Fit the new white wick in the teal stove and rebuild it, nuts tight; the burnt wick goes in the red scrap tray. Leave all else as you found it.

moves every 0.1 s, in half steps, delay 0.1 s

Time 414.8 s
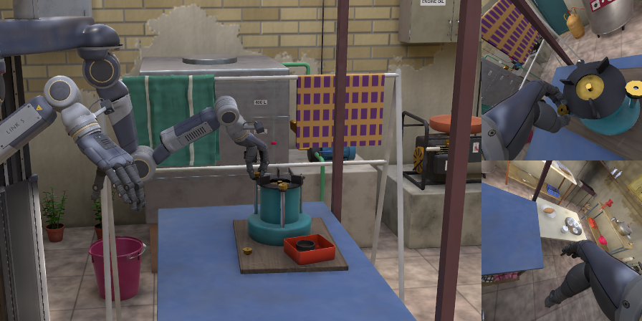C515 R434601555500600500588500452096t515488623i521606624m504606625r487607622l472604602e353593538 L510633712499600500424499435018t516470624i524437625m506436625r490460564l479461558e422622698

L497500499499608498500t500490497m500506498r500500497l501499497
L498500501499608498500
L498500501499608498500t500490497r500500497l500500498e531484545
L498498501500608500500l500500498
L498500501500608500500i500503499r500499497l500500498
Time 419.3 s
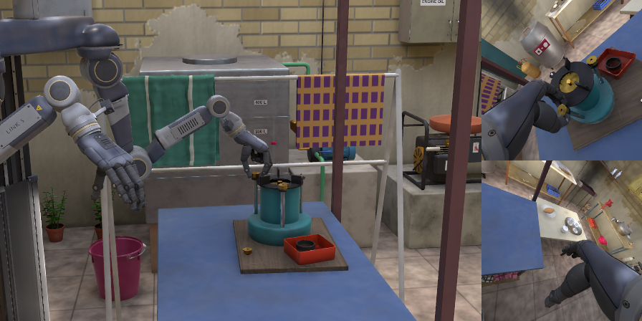C515 R434601555500600500588500452096t515488623i521606624m504606625r487607622l472604602e353593538 L509634712499600500400499507018t516470624i523437625m506435625r490460561l479461555e420622703

L497498499500608500500r500499497l500499498
L497498499500608500500
L498500501500608500500e565448558
L498498501497608499500t500489497i500502499m500504498r500499499l500499499
L498498501497590499500t500493498i500501499m500502499
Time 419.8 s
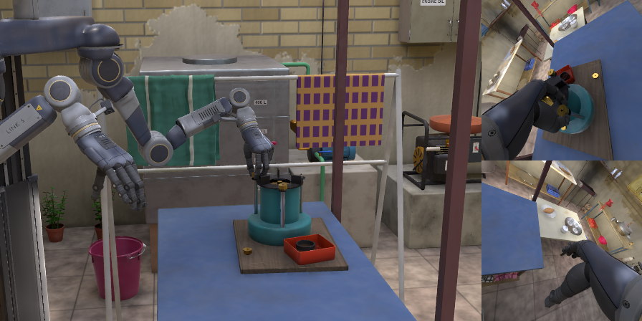C515 R434601555500600500588500452096t515488623i521606624m504606625r487607622l472604602e353593538 L509634712500600501454499589018t515471624i524438625m506436625r490459557l478460552e434612717

L499498498500548500500t500499500i500501500m500501500r500500501l500500501
Lt500502500i500499500m500499500r500501501l500501501
L496498498t499503500i500498500m500498500
L497500499499480498500t499504500i500496500m500496500
L497500499500438500500i500496500m500496500
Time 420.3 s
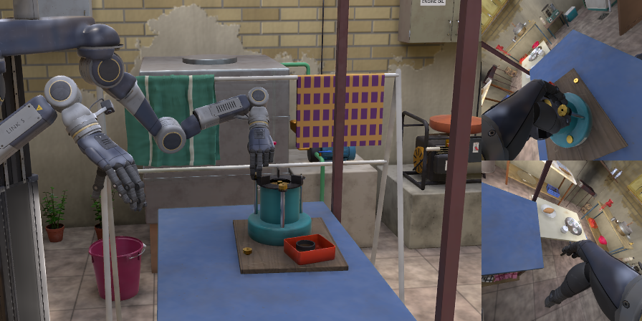C515 R434601555500600500588500452096t515488623i521606624m504606625r487607622l472604602e353593538 L509634712500600500494500600022t515473624i524437625m507434625r490459558l478460552e442605721

L497500499500406500500t500502500
L497498499502394499500i500498500r500500502l501500502
L497498499502392499500t500501500
L499498498500392500500
L501500497500394500500i500499500r500500503l500500502
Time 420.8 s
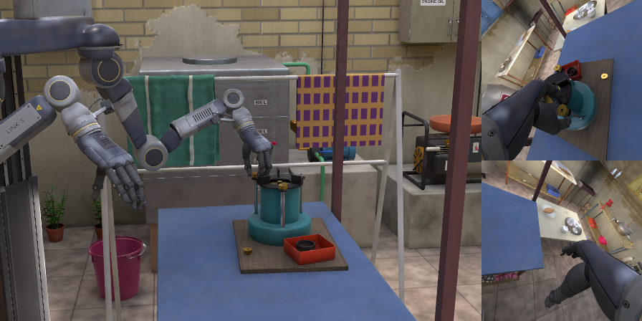C515 R434601555500600500588500452096t515488623i521606624m504606625r487607622l472604602e353593538 L509634712500600500423500564029t515476624i524432625m507431625r490460559l479460554e427617711

L501500497500394500500r500500504
L500498500500392500500
L498498501500392500500i500499500l500500502
L500500500500392500500r500500502
L500500500500392500500e539490494
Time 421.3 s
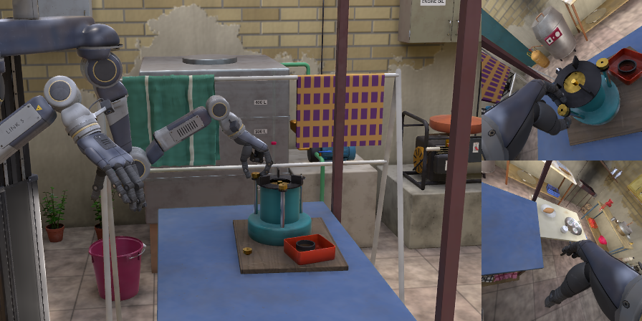C515 R434601555500600500588500452096t515488623i521606624m504606625r487607622l472604602e353593538 L509634712500600500405500467030t515476624i524431625m507431625r490460563l478460556e418622699

L500500500501392502500r500500502l500500502
L501500502501392502500
L500498500501410502500t500495500i500503500m500504500l501501502
L498498501501452502500
Lt500495500m500504500
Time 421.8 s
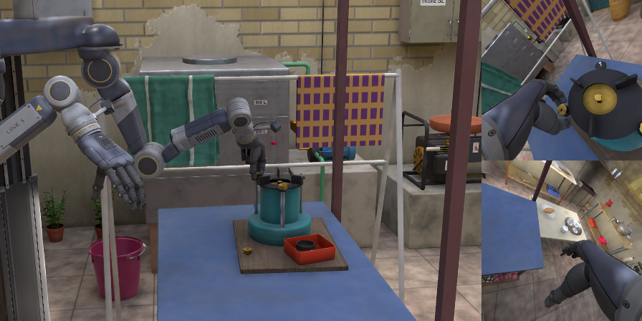C515 R434601555500600500588500452096t515488623i521606624m504606625r487607622l472604602e353593538 L510634712500600500474500404029t515475624i524431625m507431625r490460566l478460559e433618696

Lt500495500i500503500m500504500
Li500503501m500505500
L497500499500502500500t500501500i500503501m499500500
L497500499500520500500i500504500
L497500499500560500500i500506500
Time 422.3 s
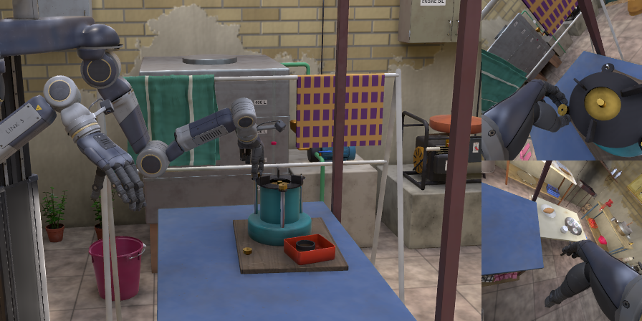C515 R434601555500600500588500452096t515488623i521606624m504606625r487607622l472604602e353593538 L510634712500600500479500402020t515471625i524436626m506435626r490460566l479461560e434617696

L497500499500594500500t500498500i499502500m500501500
L496500500500606500500t500493498i499503499m501503499r500500499l500500499
L497500499500608500500t501489497i499504498m500505498r500500497l500500497
L497500499500608500500t501488497i499507498m500506498
L497500499499608498500i499507498r500500497l501500497
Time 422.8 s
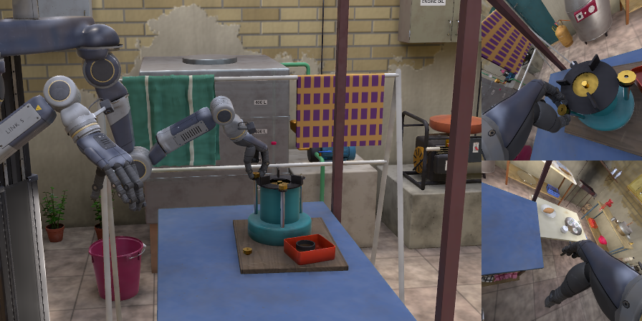C515 R434601555500600500588500452096t515488623i521606624m504606625r487607622l472604602e353593538 L510634712499600500414500448018t515470624i524437626m506435625r490460565l479461559e420622699

L498500501497608499500t500489497r500500497l501499497e510494534
L498500501500608500500
L498500501500608500500i499505498r500500497l500500498
L498500501500608500500r499500497l500500498
L498500501499608498500
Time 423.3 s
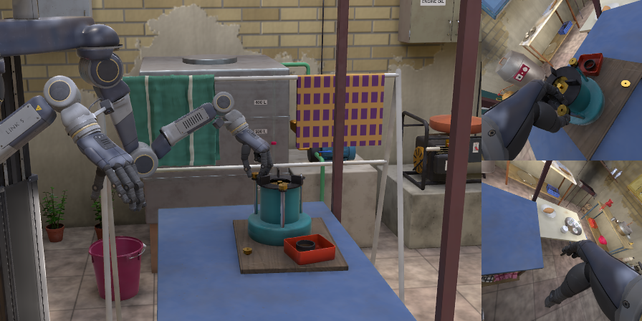C515 R434601555500600500588500452096t515488623i521606624m504606625r487607622l472604602e353593538 L509634712499600501411499546017t515470624i524439625m506437625r491460560l479460554e424620708

L498500501497608499500
L498500501498608501500r500499498l500499498
L498498501500590500500t500493498i500503499m500502499r500499499l500500499
L497498499500548500500t500499500i500501500m500501500r500500501l500500501
Lt500501500i500499500m500499500r500501501
